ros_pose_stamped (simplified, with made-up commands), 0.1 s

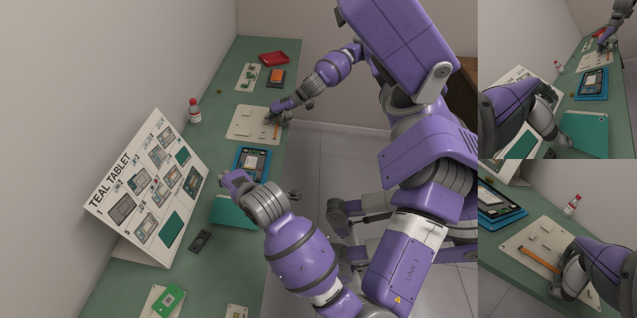R 443 -268 0, 5 0 -100, 100 1 5, 7, tips 18 32 107, 18 63 108, 6 43 74, -10 40 66. L 494 199 123, 16 -19 -97, -62 74 -25, 83, tips 15 3 124, 21 -96 125, 4 -96 125, -12 -96 122. Base. Camera 385 618 714, 17 -67 -72, -97 -22 -2
right_pose: {position: {x: 0.4432, y: -0.2682, z: -0.0002}, orientation: {x: 0.703, y: 0.710, z: 0.020, w: 0.017}}
right_gripper: {position: 0.0065}
right_thumb: {thumb_x: 0.0176, thumb_y: 0.0315, thumb_z: 0.1066}
right_index: {index_x: 0.0177, index_y: 0.0629, index_z: 0.1079}
right_middle: {middle_x: 0.0062, middle_y: 0.0431, middle_z: 0.0739}
right_ring: {ring_x: -0.0104, ring_y: 0.0402, ring_z: 0.0661}
left_pose: {position: {x: 0.4945, y: 0.1995, z: 0.1226}, orientation: {x: -0.340, y: 0.932, z: -0.118, w: 0.041}}
left_gripper: {position: 0.0834}
left_thumb: {thumb_x: 0.0152, thumb_y: 0.0027, thumb_z: 0.1242}
left_index: {index_x: 0.0215, index_y: -0.0959, index_z: 0.1252}
left_middle: {middle_x: 0.0041, middle_y: -0.0956, middle_z: 0.1253}
left_ring: {ring_x: -0.0125, ring_y: -0.0963, ring_z: 0.1216}
base: {forward: 0.0000, left: 0.0000, turn_left: 0.000}

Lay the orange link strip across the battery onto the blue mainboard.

right_pose: {position: {x: 0.4431, y: -0.2682, z: -0.0004}, orientation: {x: 0.704, y: 0.710, z: 0.019, w: 0.017}}
right_gripper: {position: 0.0050}
right_thumb: {thumb_x: 0.0176, thumb_y: 0.0339, thumb_z: 0.1066}
right_index: {index_x: 0.0181, index_y: 0.0604, index_z: 0.1079}
right_middle: {middle_x: 0.0061, middle_y: 0.0432, middle_z: 0.0740}
right_ring: {ring_x: -0.0104, ring_y: 0.0402, ring_z: 0.0662}
left_gripper: {position: 0.0806}
left_thumb: {thumb_x: 0.0153, thumb_y: -0.0003, thumb_z: 0.1242}
left_index: {index_x: 0.0215, index_y: -0.0925, index_z: 0.1252}
left_middle: {middle_x: 0.0041, middle_y: -0.0927, middle_z: 0.1253}
left_ring: {ring_x: -0.0125, ring_y: -0.0932, ring_z: 0.1216}
